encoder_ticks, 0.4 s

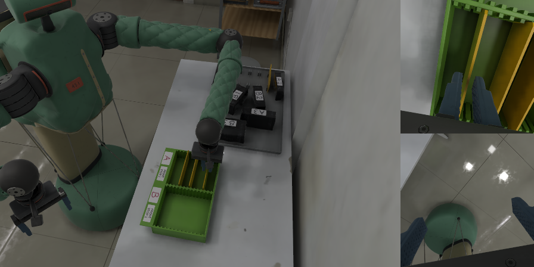R joints 108 92 -90 132 101 -103 60, 485 -499 234, 0 0 -100, -32 -95 0, 110. L joints 88 28 -91 103 88 -88 4, 739 -17 77, 0 0 -100, -94 -33 0, 15. Torso joints 522. Camera 1077 -668 1104, -33 58 -75, 86 50 1
3273,3097,1020,3547,3197,876,2725,110,3054,2361,1009,3216,3047,1047,2097,15,522

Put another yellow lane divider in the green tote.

3267,3099,1016,3550,3191,883,2725,110,3079,2430,1031,3252,3076,1019,2064,15,529
